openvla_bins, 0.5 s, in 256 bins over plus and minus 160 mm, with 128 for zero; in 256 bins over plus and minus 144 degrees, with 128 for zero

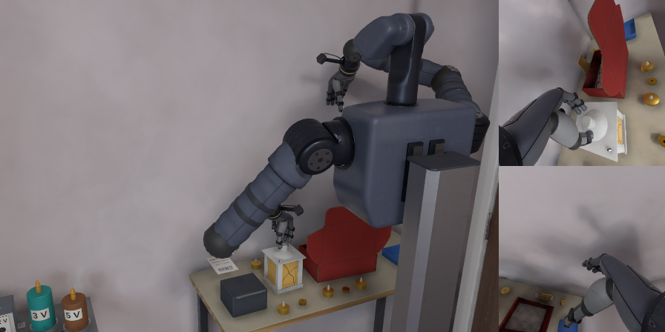R 296 -209 1665, -1 95 32, -16 -32 93, 96, tips 15 -12 123, 21 106 124, 4 106 125, -13 107 122, -28 104 102. L 117 256 1639, 0 95 33, -48 28 -83, 40, tips 15 -19 124, 24 -74 125, 7 -74 125, -10 -41 66, -21 -39 59. Camera 1721, 0 -95 -33

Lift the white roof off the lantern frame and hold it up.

128 128 128 128 128 128 255 128 128 128 128 128 128 128 128 128 128 128 128 128 128 128 127 138 131 128 128 128 82 128 125 128 128 130 128 128 129 128 128 129 128 128 128 128
